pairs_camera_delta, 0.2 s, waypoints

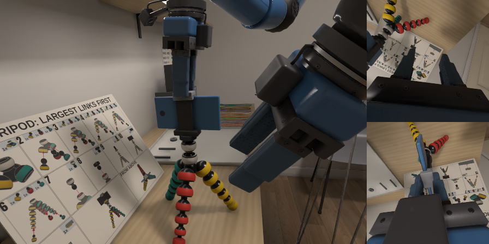R 1 -64 435, -3 95 31, -34 28 -90, 23. L 72 44 264, -45 68 58, -18 56 -81, 50. Base. Camera 1167, -8 -96 -26

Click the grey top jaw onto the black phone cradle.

R: position x=+1 y=+3 z=+0 rotation rx=+0.3 ry=+0.0 rz=-0.7 grip=+14 | L: position x=+0 y=+0 z=+0 rotation rx=+0.0 ry=+0.0 rz=-0.1 | base forward=+0 left=+0 turn_left=+0.0
